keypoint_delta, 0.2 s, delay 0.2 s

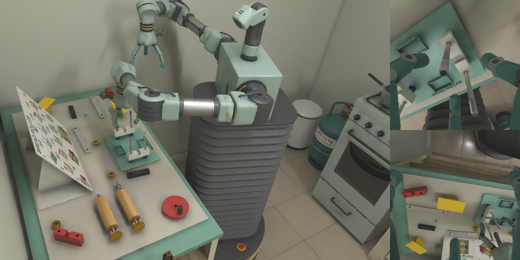R -154 748 1401, 0 100 0, 17 0 -99, 142, tips 0 -82 147, 71 41 147, -71 41 147. L -222 908 1146, -3 100 1, -50 -2 87, 78, tips 0 47 147, 41 -23 147, -40 -23 147. Base. Camera 1847, 6 63 77, 100 -9 0

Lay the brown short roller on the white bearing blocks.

R500500500 L501434450484500494518500506t500501500i500500500m500499500 B500500500
